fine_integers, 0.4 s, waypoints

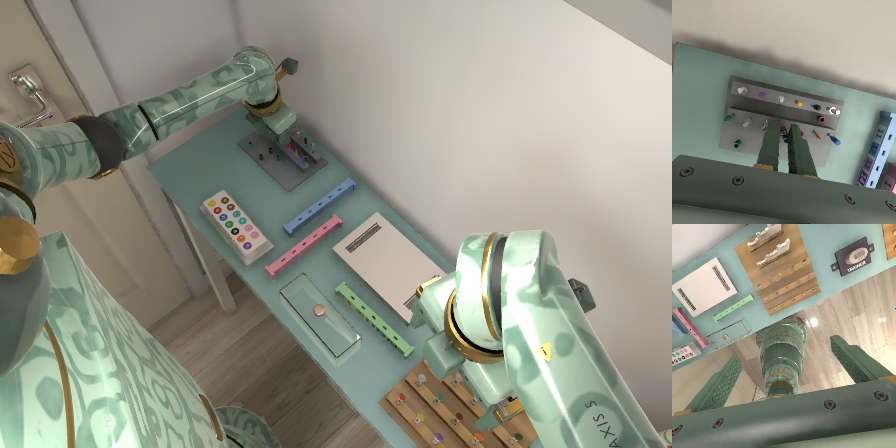R 398 -107 368, 0 0 -100, 0 -100 0, 110. L 466 493 54, 20 4 -98, 24 -97 1, 11. Base. Camera 211 -181 932, 25 43 -87, 88 -48 1
39759,-10672,36753,31412,0,-63,11000,46566,49307,5410,-30856,-3738,-3221,1129,0,0,0

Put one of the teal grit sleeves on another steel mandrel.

39824,-10604,36806,31415,6,-14,11000,45829,48800,7010,-30897,-3638,-3247,1129,-5,-3,1
